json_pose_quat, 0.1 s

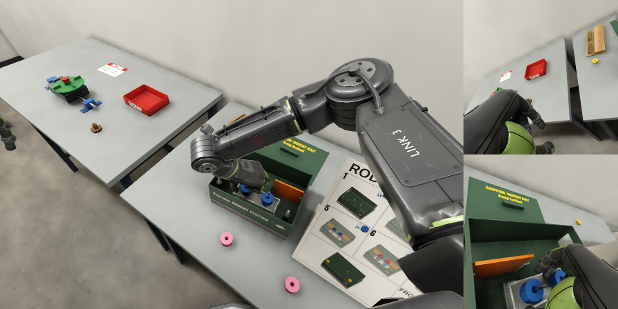R 438 -127 77, 2 -1 -100, 7 -100 1, 48, tips 15 16 125, 24 79 126, 6 78 125, -10 40 66, -21 39 59. L 434 331 333, 0 1 -100, -94 34 0, 11, tips 15 -29 124, 15 -65 126, 6 -44 74, -10 -40 66, -21 -39 59. Base. Camera 100 -13 628, 64 -13 -76, -20 -98 0
{"right": {"position": [0.438, -0.127, 0.077], "rotation": [0.004, 0.999, 0.037, 0.009], "gripper": 0.048, "thumb": [0.015, 0.016, 0.125], "index": [0.024, 0.079, 0.126], "middle": [0.006, 0.078, 0.125], "ring": [-0.010, 0.040, 0.066], "little": [-0.021, 0.039, 0.059]}, "left": {"position": [0.434, 0.331, 0.333], "rotation": [0.003, -0.575, 0.818, 0.001], "gripper": 0.011, "thumb": [0.015, -0.029, 0.124], "index": [0.015, -0.065, 0.126], "middle": [0.006, -0.044, 0.074], "ring": [-0.010, -0.040, 0.066], "little": [-0.021, -0.039, 0.059]}, "base": [0.000, 0.000, 0.000]}

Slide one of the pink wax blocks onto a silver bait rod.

{"right": {"position": [0.438, -0.127, 0.110], "rotation": [0.004, 0.999, 0.037, 0.008], "thumb": [0.015, 0.016, 0.124], "index": [0.024, 0.079, 0.125]}, "left": {"position": [0.433, 0.331, 0.334], "gripper": 0.010, "thumb": [0.015, -0.028, 0.124], "middle": [0.006, -0.043, 0.074], "little": [-0.021, -0.039, 0.058]}}
